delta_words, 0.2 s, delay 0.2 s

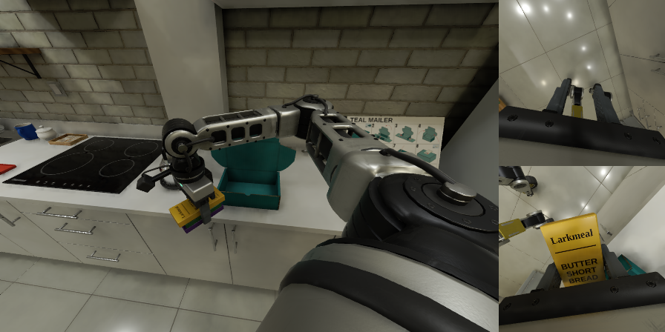R -130 348 285, 0 100 0, -68 0 73, 57. L -379 342 -8, -1 99 13, 67 -9 73, 40. Base. Head -47 36. Camera 1334, 0 58 81, 100 0 0

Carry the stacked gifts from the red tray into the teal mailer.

R up 1 close 12 L right 0 B502500493
